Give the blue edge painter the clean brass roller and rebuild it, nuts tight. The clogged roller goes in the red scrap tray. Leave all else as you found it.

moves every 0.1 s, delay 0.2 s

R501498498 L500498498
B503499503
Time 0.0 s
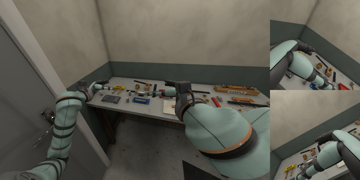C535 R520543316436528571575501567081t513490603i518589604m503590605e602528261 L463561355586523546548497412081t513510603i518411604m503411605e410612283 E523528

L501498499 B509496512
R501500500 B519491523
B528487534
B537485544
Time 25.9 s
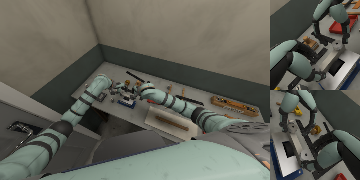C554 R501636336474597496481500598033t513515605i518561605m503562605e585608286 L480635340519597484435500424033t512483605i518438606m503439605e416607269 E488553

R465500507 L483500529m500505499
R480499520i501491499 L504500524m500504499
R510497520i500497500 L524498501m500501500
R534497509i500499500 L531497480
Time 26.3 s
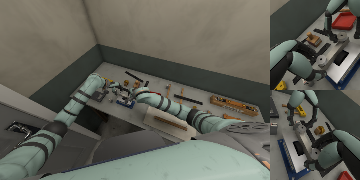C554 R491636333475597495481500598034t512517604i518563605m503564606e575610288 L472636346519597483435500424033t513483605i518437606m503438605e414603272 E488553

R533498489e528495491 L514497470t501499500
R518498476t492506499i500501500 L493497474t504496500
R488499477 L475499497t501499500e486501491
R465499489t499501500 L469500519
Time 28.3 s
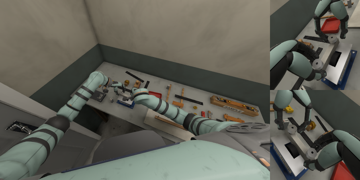C554 R496635334474597501505500600032t512517605i518562605m503562605e572614283 L476635343515597479419500442032t513483605i518438606m503439605e416601277 E488553

L499499499
hold
hold
hold
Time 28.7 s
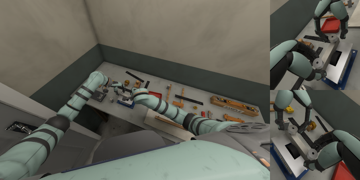C554 R496636334474597501505500600032t512517605i518562605m503562605e573614283 L476635343515597479419500442032t513483605i518438606m503439605e417601276 E488553

R500499502500501500500t500506500i500496500m500495500 L502499501500501500500t500494500i500506500m500505500
R500499504500502500500 L504499502500502500500
Ri500495500m500495500 Li500506500m500505500
Rt500505500i500495500m500495500 Lt500495500i500506500m500505500
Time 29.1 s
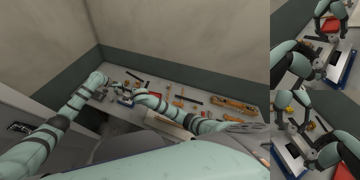C554 R496636335474597501506500600031t512518605i518561605m504561605e572614283 L476636344515597479418500442030t513482605i518439606m503439605e417601277 E488553

Rt500500499i500496500m500495500 Lt500500499m500505500
R500498499500499500500i500495500m500495500 Li500501500m500505500
R500497500500495500500i500495500m500500499 L500497499501495500500t500497499i500503499m500501499
R500497500500491500500i500495500 L500496499501490500500t501488497i500508497m500503498
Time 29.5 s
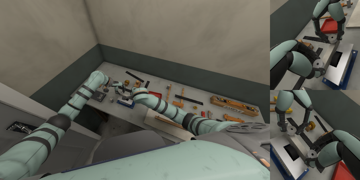C554 R496635336474597502506500600020t513522605i518555605m503555606e572614283 L477635344514597478418500443020t513478605i518445606m503446606e417600277 E488553

R500497499500489500500t501504499i500498499m500498499 L500496498500489500500t502480495i499513496m501504498
R501497499500488500500t501513498i499494498m500494499 L500497498500489500500m501505498
R501497499500488500500t501514497i499493497 L500497499500488500500
R500497499500488500500t501511498i499494498 L499497499500488500500t501484495
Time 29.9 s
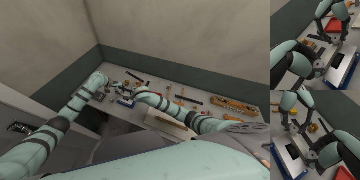C554 R496635336474597499495500600020t512521604i518552606m503554605e575612285 L477635344517597481425500434018t513477604i518447605m503446605e416602275 E488553

R500497499500488500500t501512497i500493498m500494498e512488511 L499498499500488500500
R500497500500490500500t501515496i500491497 L500497499500489500500
R500494499500494500500 L501494498500494500500
R501491498t501516495i499490497m501492497 L500491497
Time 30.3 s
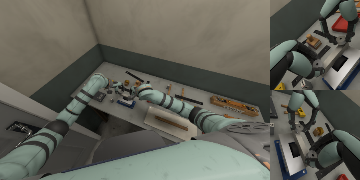C554 R496634336475597494477500597017t513523604i518552605m503553606e581608290 L477634344520597484438500421017t513476604i517446606m504446605e415604272 E488553

R504490494 L497490494
R508492487500501500500 L493492489500501500500
R516496476500503500500 L486495478500502500500e487506483
R523500467500505500500 L481498467500503500500
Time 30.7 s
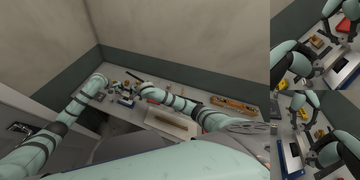C554 R496632335475597493471500596016t513523604i518551605m503553605e583606291 L476632343521597485443500418017t513476604i517446606m504446605e414604271 E488553

R525510464500505500500t501517495 L477499461500504500500t502482494i500513495m500507497
R522522468500504500500t501519494i500489496m500491497 L476502460500504500500t502479493i500515495
R514534480500503500500t501520493i500488495m500491496e516502474 L479515466500504500500t503477492i499516494m500508497
R506541491500502500500e507502484 L484529474499504499500
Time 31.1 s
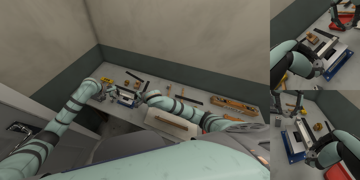C554 R505633322474597494477500597016t513523604i518551605m504553605e591609280 L468631330520597485439500420017t513476604i518446606m504446605e405607260 E488553

R502536497t501521493m501490496e502503490 L490537486499503500500t502480493i499513495m500507497
R501526499t501523492i498488496e499503494 L495539494t502484495i500511497m500505498
R501518500500501500500e498502497 L499531497t502483494i500512496m500506498
R501512499 L500522498t503480493i499513495
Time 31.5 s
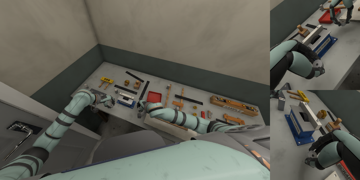C554 R509649317474597495480500598015t513523604i519550605m503552605e595610272 L461642320520597484435500424016t513476604i518447605m503446605e401610247 E488553

R500505498500500500500 L500515498500501500500t502482494i498512496
L500510498t502484495i498511496
L500505499
hold
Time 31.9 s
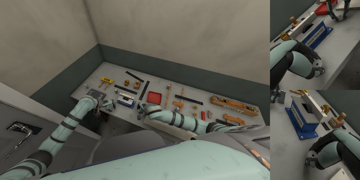C554 R509655317474597495481500598016t512524604i517551605m504553606e595611270 L460654319519597483434500424016t513476604i518447605m503446605e405613244 E488553

hold
hold
hold
hold
